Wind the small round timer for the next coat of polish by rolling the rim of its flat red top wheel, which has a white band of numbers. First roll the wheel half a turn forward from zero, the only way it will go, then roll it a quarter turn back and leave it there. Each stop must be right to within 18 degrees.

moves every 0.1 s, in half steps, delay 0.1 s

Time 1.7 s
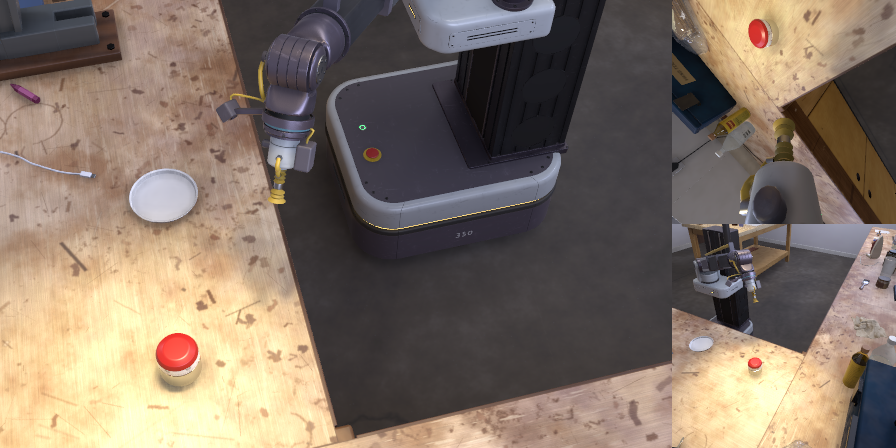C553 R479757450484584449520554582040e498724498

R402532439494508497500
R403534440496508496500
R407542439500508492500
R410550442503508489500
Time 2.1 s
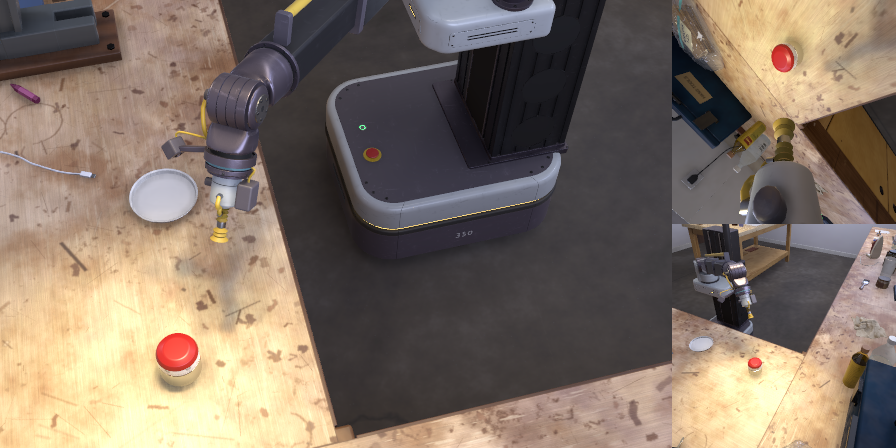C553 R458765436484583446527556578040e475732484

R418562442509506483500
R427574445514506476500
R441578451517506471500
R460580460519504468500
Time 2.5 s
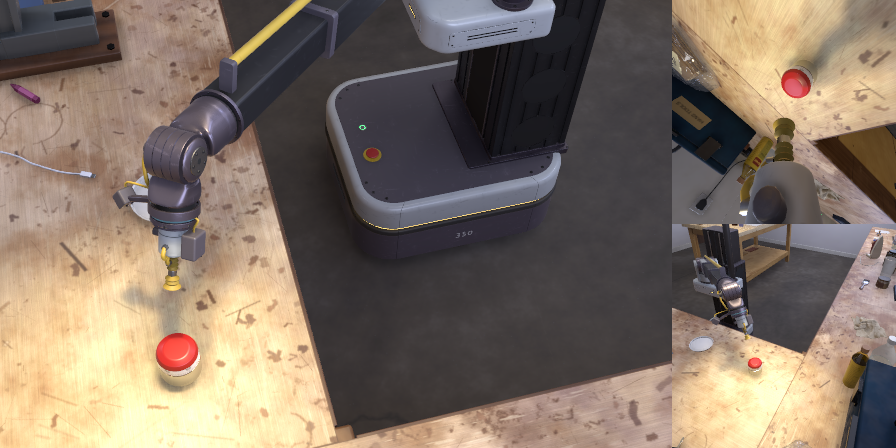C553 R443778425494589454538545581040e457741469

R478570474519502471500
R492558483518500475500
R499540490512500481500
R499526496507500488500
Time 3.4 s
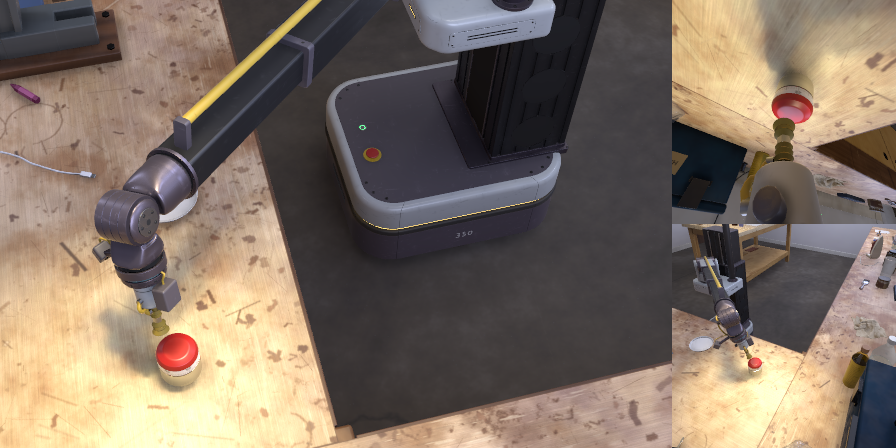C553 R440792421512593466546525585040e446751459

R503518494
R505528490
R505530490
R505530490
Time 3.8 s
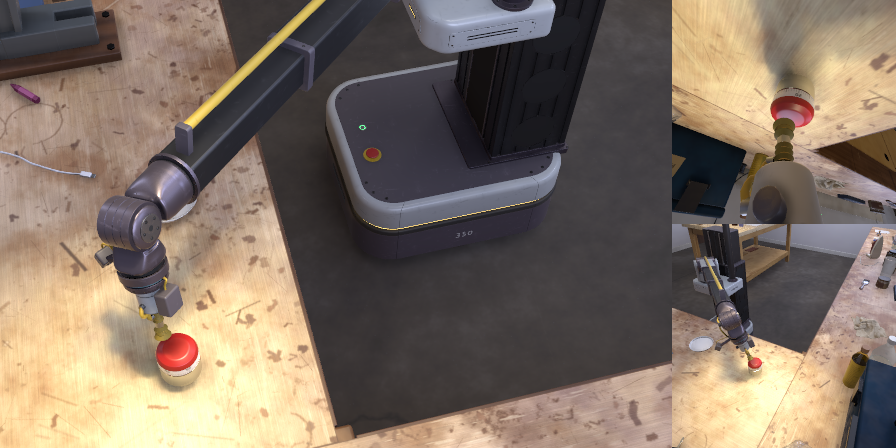C553 R441795420512593466546525585040e446754458

R505526490
R504524493
R503524494
R502526496
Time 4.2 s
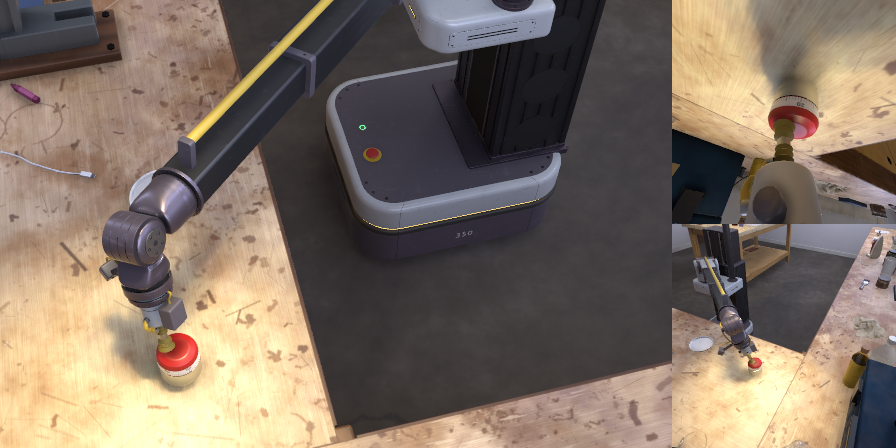C553 R442801418512593466546525585040e447760456

R500528497
R501528499500504497500
R501526501499512496500
R501526501497522494500
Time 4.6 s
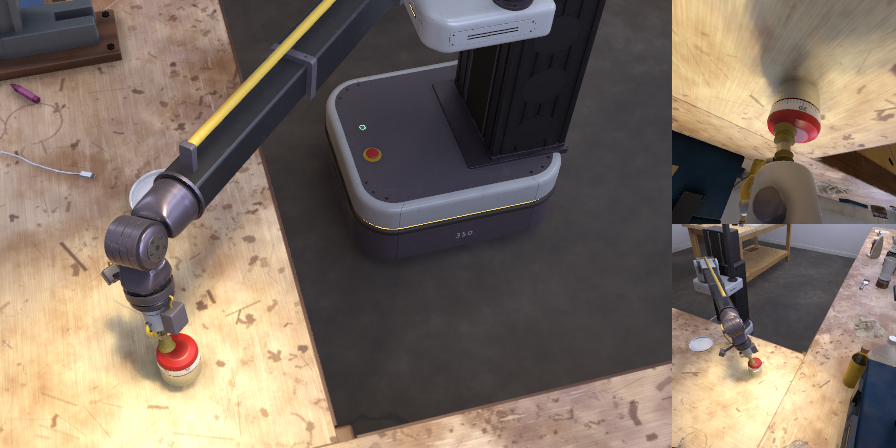C553 R442802417512593466546525585040e447761455

R501524504496532493500
R501524504496538490500
R501524504496540490500
R503524503496540490500
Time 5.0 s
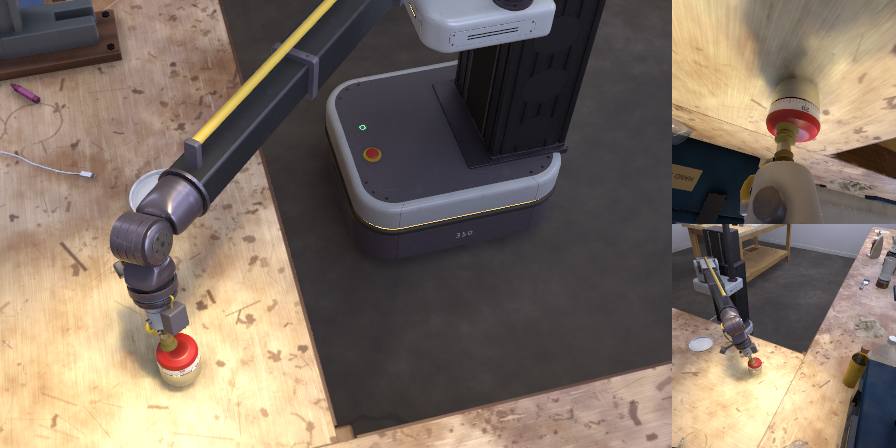C553 R442802418510592462563524574040e449761458

R503524503493542490500
R503524503493542490500
R503524503495542489500
R504524502495540489500
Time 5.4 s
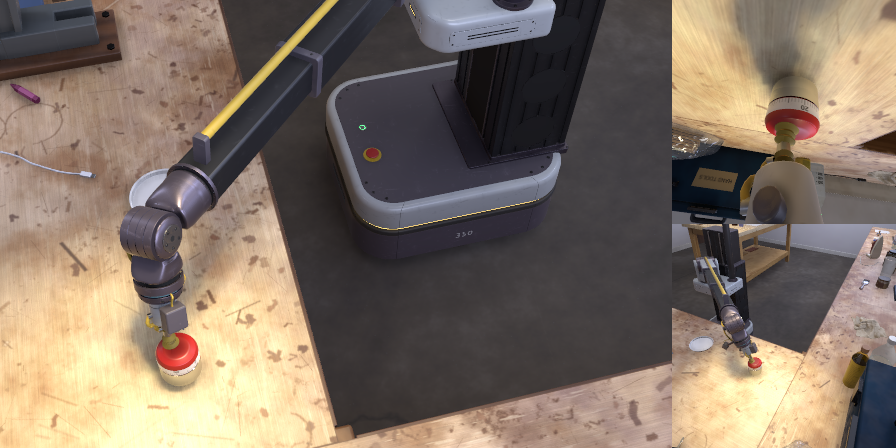C553 R442802418503590456584521550040e452762461

R504524502495540489500
R504524502495542491500
R504524502495542491500
R504524502495542491500
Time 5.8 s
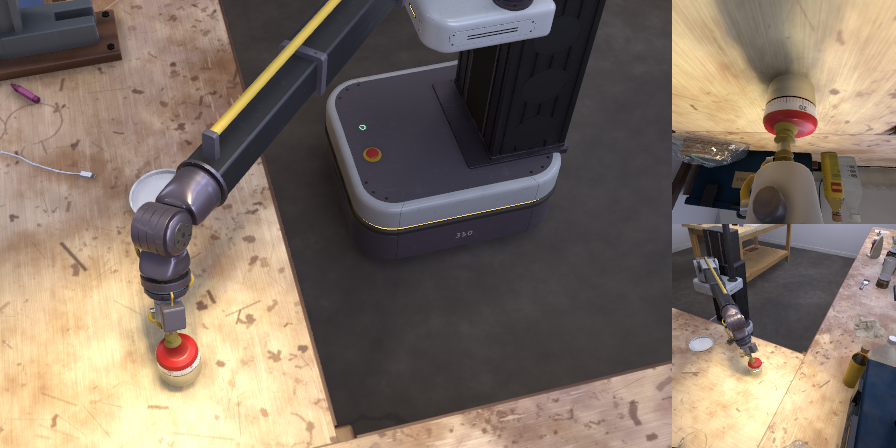C553 R443802419497589454595516525040e456763463

R504524499495542489500
R504524499495540489500
R506524497493540490500
R504524496495542491500
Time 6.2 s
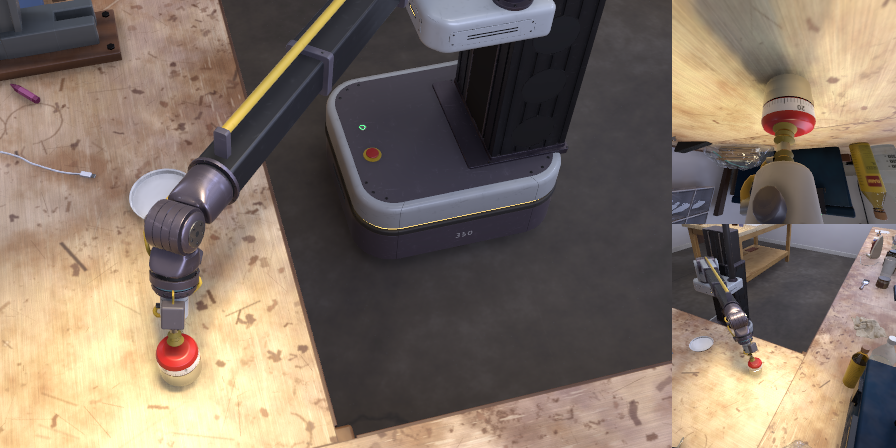C553 R444802419491588453599511501040e459763464

R504524496495542491500
R506524495496542490500
R504524493496542490500
R504524493496542490500
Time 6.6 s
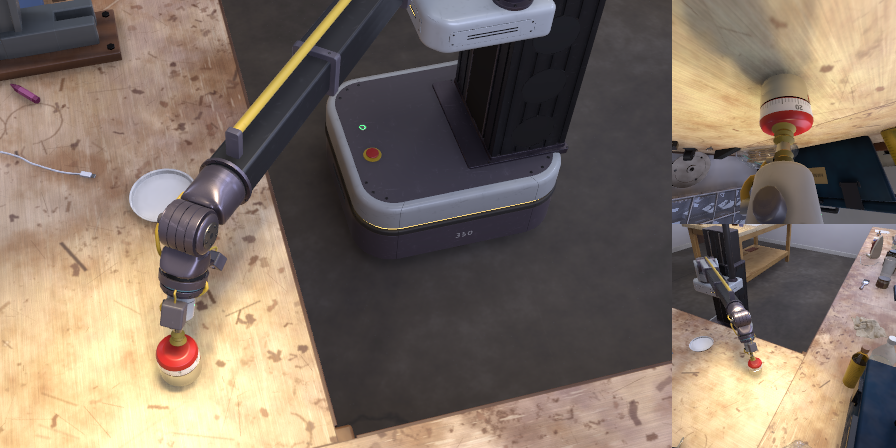C553 R445802419482587454595503470040e464763463

R502524493495542491500
R502524493495540491500
R502524493495540491500
R503524492496542490500
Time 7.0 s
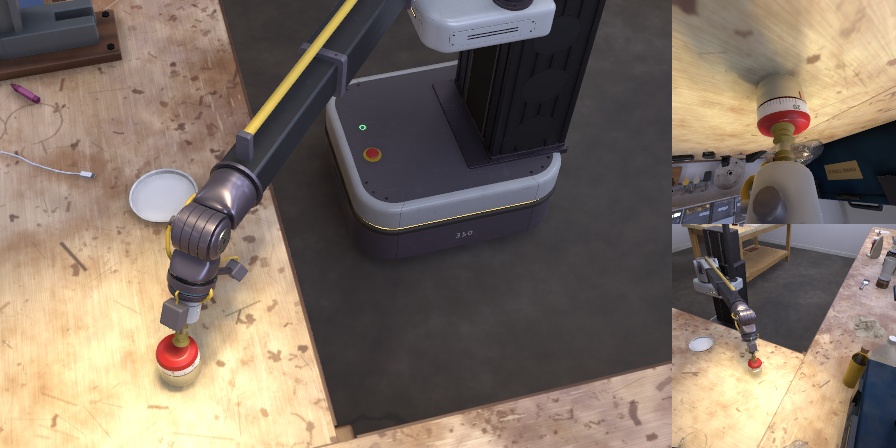C553 R445802419475587457584496445040e468763462

R503524492496542490500
R503524492496542490500
R502522493495542491500
R500522492495542491500
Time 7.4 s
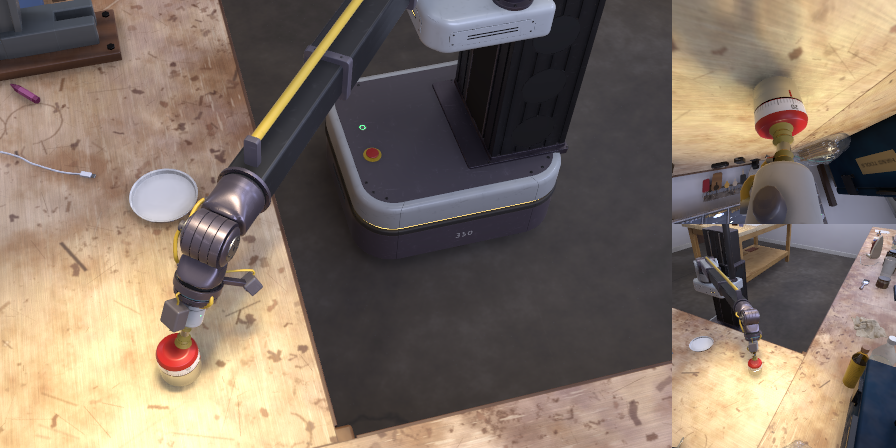C553 R446802418470588462565490425040e470763459

R500524492496542490500
R500524492496542490500
R500524492496542490500
R500524492496542490500
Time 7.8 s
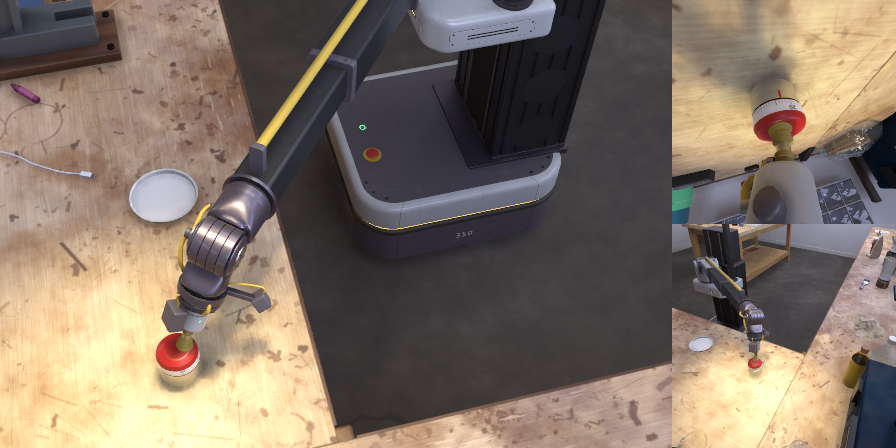C553 R446802418466588468544484412040e472763456

R499524493496542490500
R499524493496540490500
R499524493496540490500
R499524493496542490500
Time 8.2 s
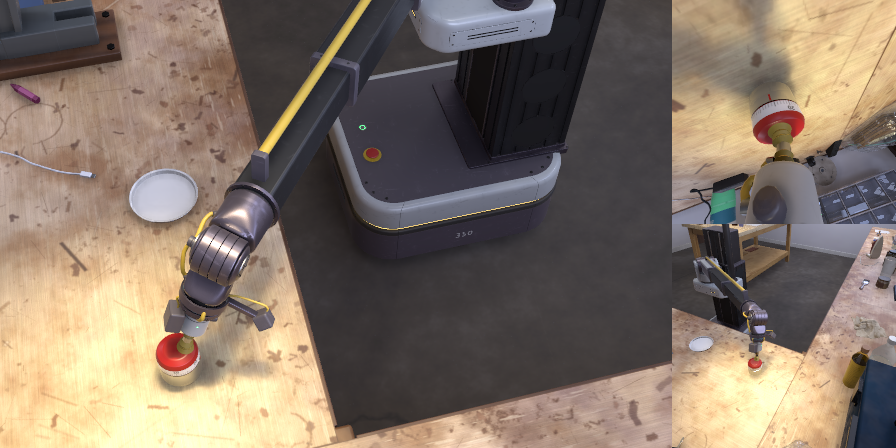C553 R447802417465590475517479404040e473762452

R499524493496542490500
R497524491496542490500
R496524493496542490500
R496524493496540493500
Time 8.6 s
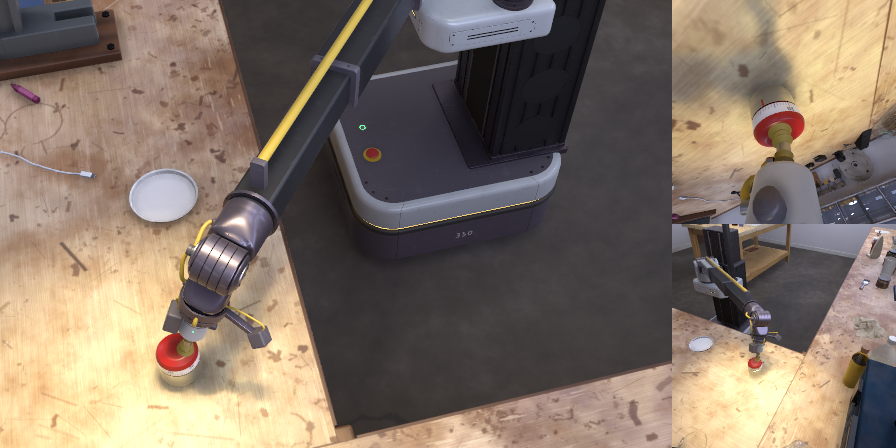C553 R447802416465592482489477403040e473761448

R496524493496538493500
R495524494497530494500
R496524496499520496500
R496522496499510499500
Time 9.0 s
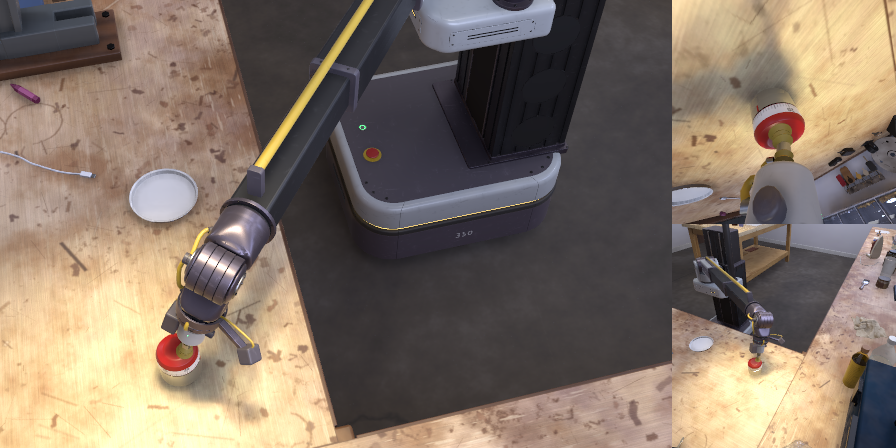C553 R447802416466593488464476410040e472761444

hold
hold
R497522497501496501500
R497522497501490501500
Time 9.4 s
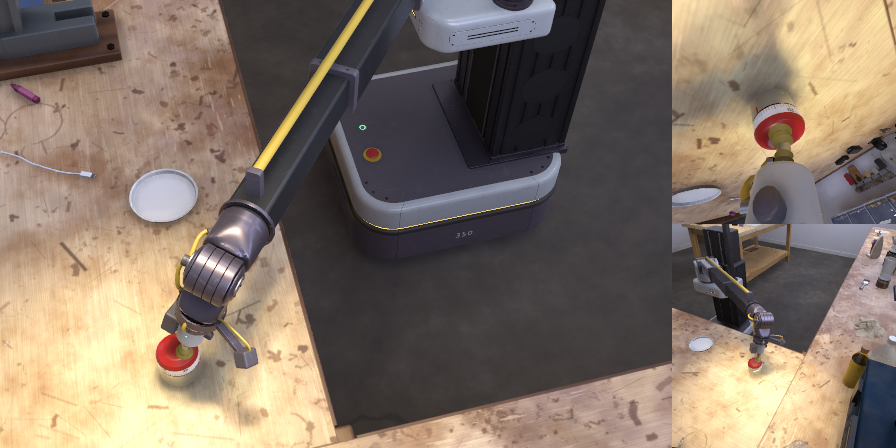C553 R447802415467594489460476411040e471761443

R497522500503480506500
R497522500503470509500
R497522503504464510500
R497522503504462510500
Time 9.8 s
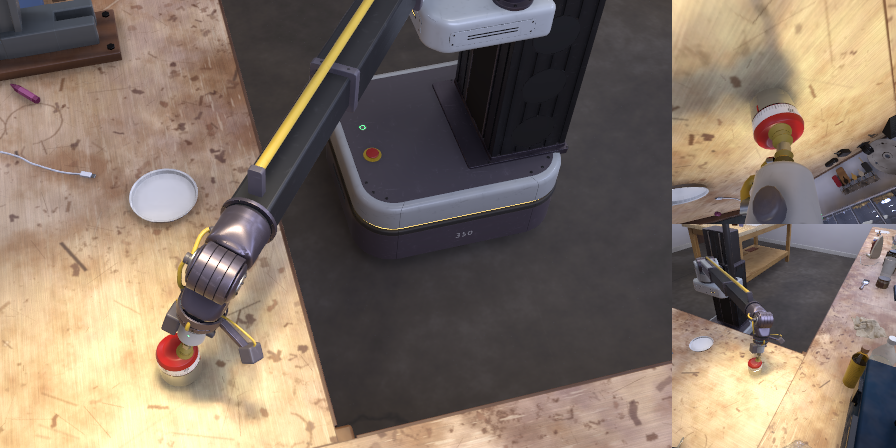C553 R447802416465593485475476406040e473761446

R497522503504460510500
R497522503504460510500
R497522503504460510500
R496522504504462510500
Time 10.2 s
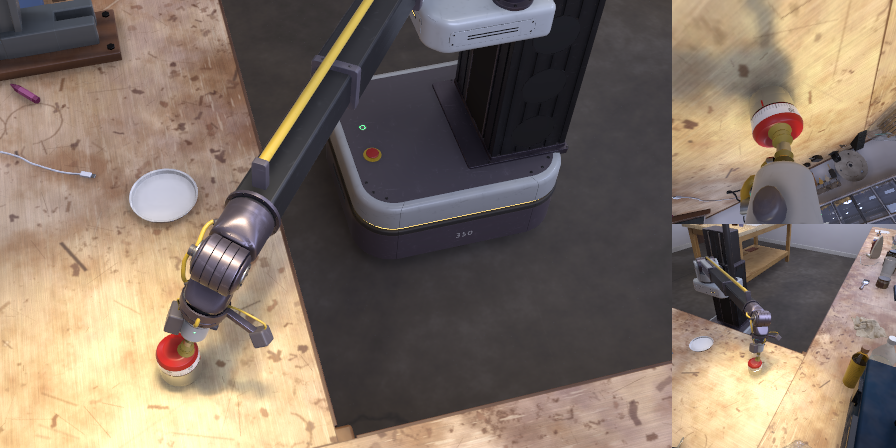C553 R447802416464591479499477403040e473762449

R496522504504460510500
R496522504504460510500
R494522503504460510500
R494522503504462510500
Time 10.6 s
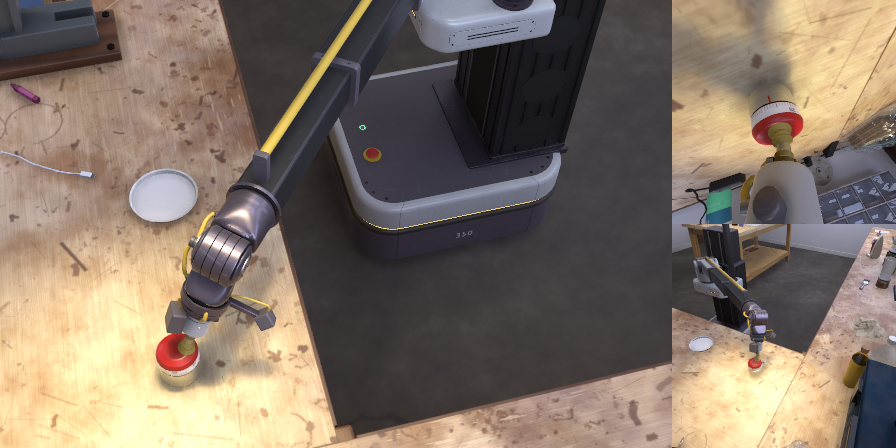C553 R447802417465589472526481405040e473762453

R494522503504462510500
R494522503504460510500
R494522503505460509500
R493522501505460509500
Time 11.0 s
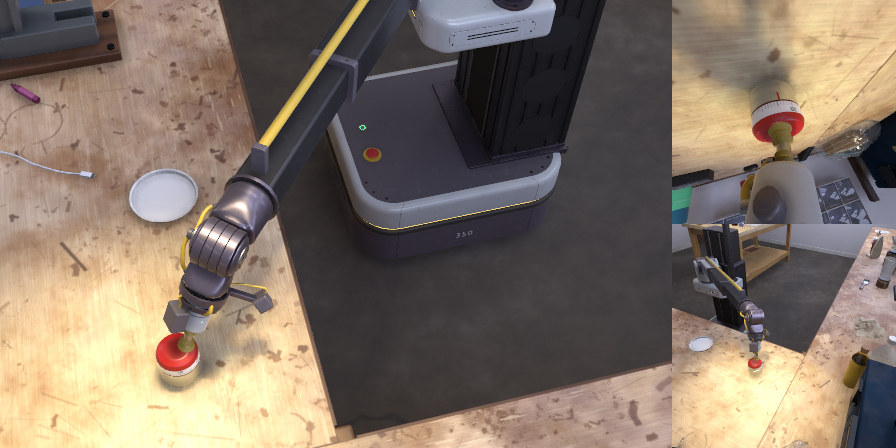C553 R447802418467588466551486415040e472763457

R493522501504460510500
R493522501504460510500
R492522500504460510500
R492522500504460510500
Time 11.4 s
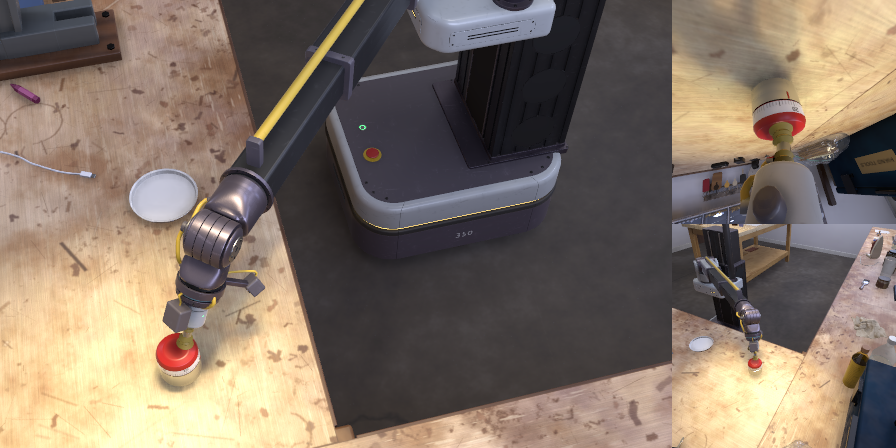C553 R447802419472587459575493434040e469764461

R490522498504460510500
R490522498505462509500
R489522497504462507500
R490522495504464507500
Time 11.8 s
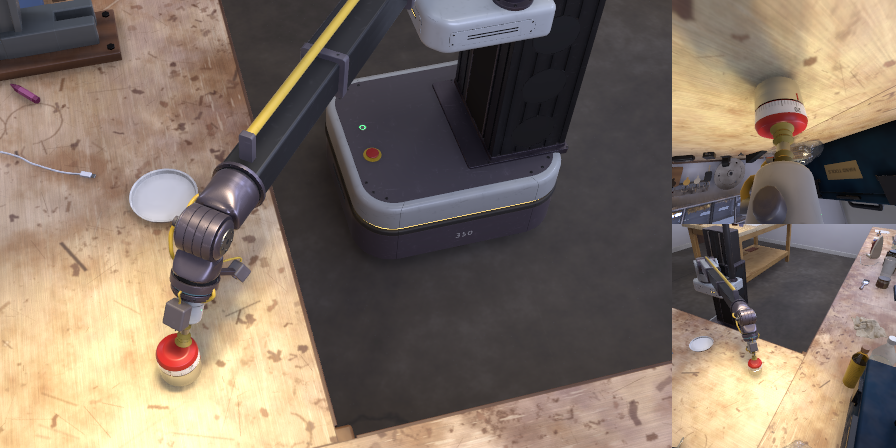C553 R446802419478587456589500455040e466764463

R490522495501472507500
R492522494501482504500
R495522494500490503500
R495522494
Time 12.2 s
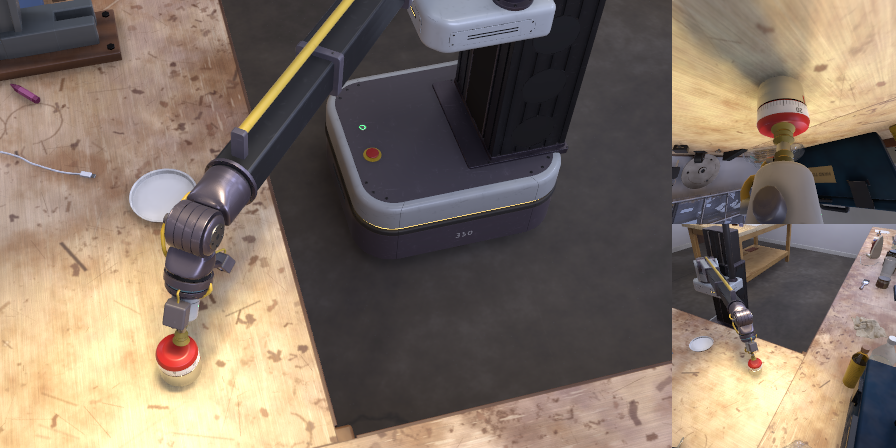C553 R445802420483587453596504471040e464764464

hold
hold
R497512497
R499502501
R503490506
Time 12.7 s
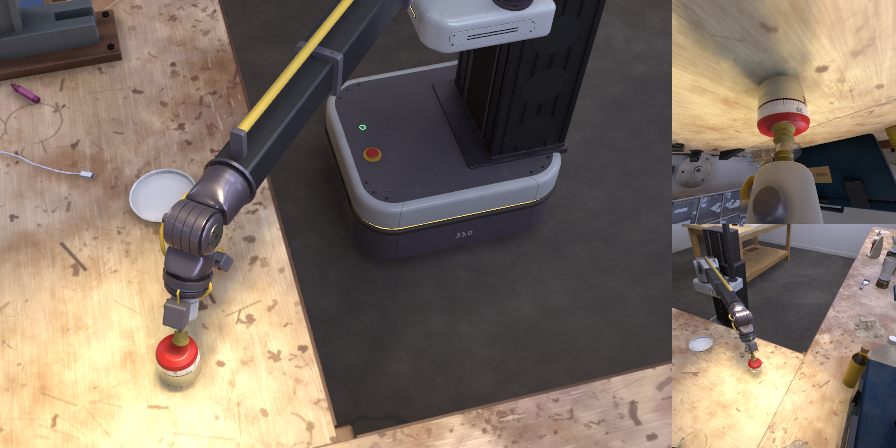C553 R445802420483587453596504472040e464764464

R504478513
R506468519499500501500
R509456524497500503500
R516438540494500505500
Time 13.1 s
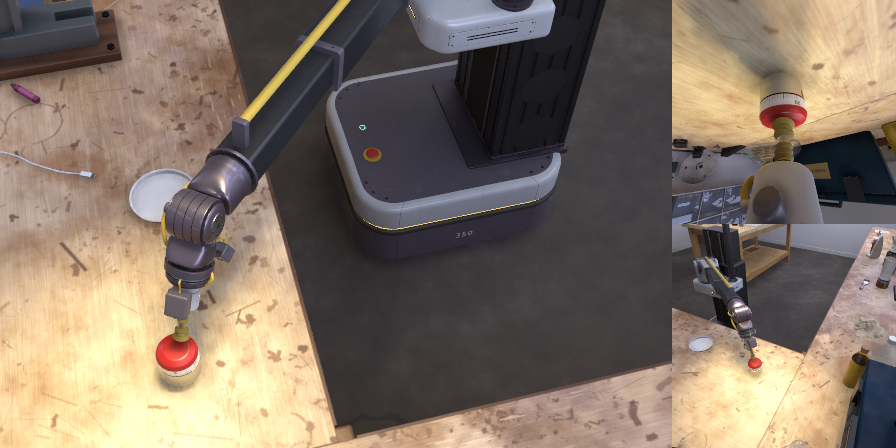C553 R446797422482586453596505472040e465760467

R521426552493502507500
R528422562493502507500
R529424560494502505500
R525440553497500506500
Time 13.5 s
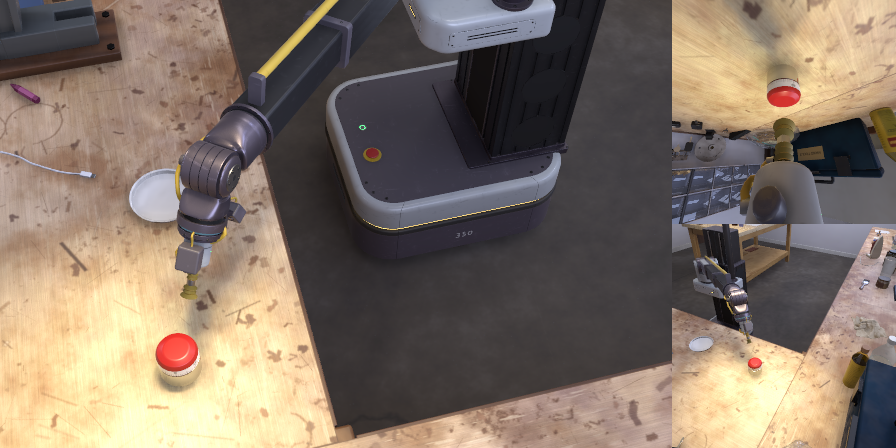C553 R451783432478583449595507471040e471749477

R518456540498500504500
R512478522
R505490509
hold
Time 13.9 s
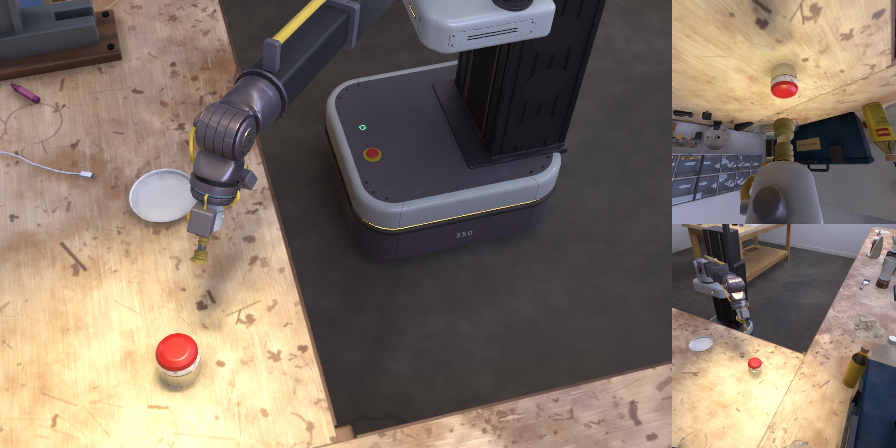C553 R454775439476582448595509471040e476741486

hold
hold
hold
hold
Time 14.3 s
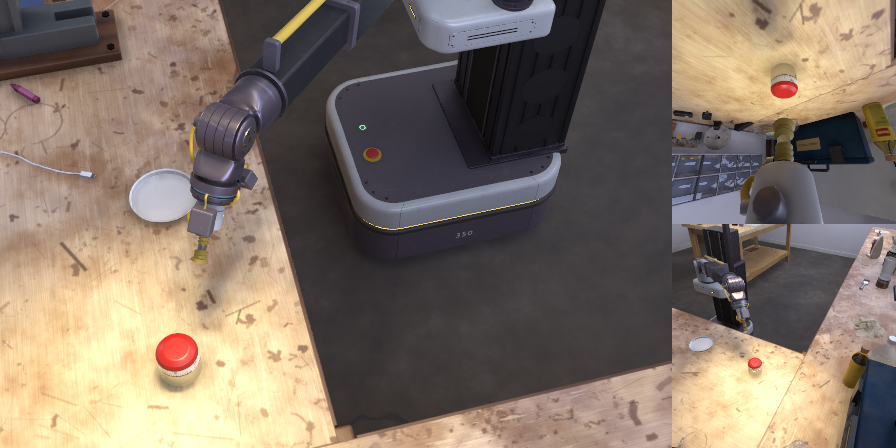C553 R454775439476582448595509471040e476741486

hold
hold
hold
hold
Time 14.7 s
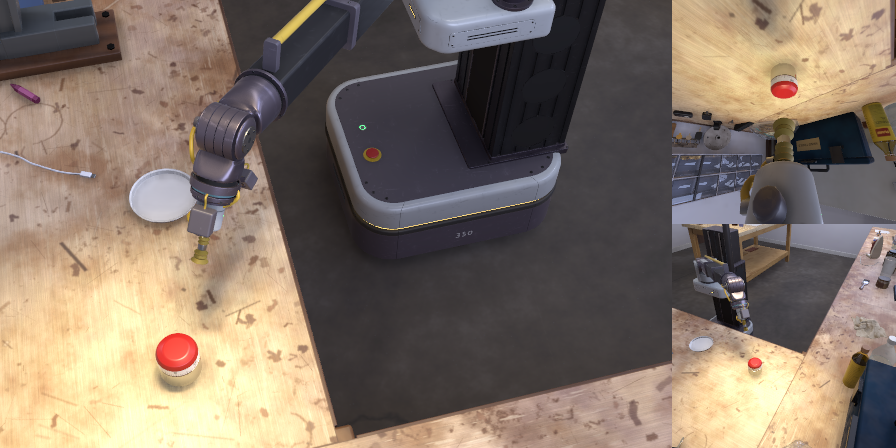C553 R454775439476582448595509471040e476741486

done
